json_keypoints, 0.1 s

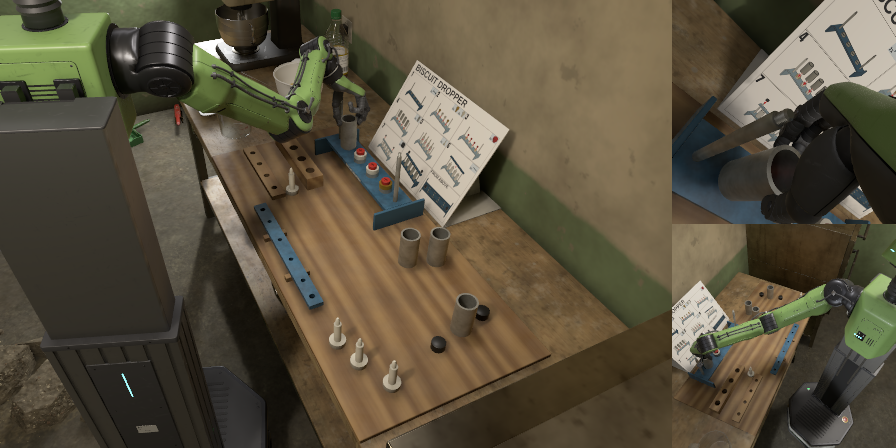R 495 -544 156, -25 3 -97, 29 -95 -11, 41, tips 14 19 124, 24 76 126, 6 75 125, -10 40 65. Base. Camera -852 -383 969, 74 -7 -66, -9 -100 0
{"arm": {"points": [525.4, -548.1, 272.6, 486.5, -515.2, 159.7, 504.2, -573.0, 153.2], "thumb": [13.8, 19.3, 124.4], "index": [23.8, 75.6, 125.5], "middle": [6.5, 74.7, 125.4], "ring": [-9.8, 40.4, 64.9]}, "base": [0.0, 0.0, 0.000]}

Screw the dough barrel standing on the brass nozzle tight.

{"arm": {"points": [502.6, -559.2, 275.7, 498.0, -522.3, 159.4, 491.0, -566.2, 154.4], "thumb": [16.9, 37.8, 120.4], "index": [22.8, 65.2, 123.6], "middle": [5.5, 65.3, 122.4], "ring": [-9.8, 40.4, 61.9]}}
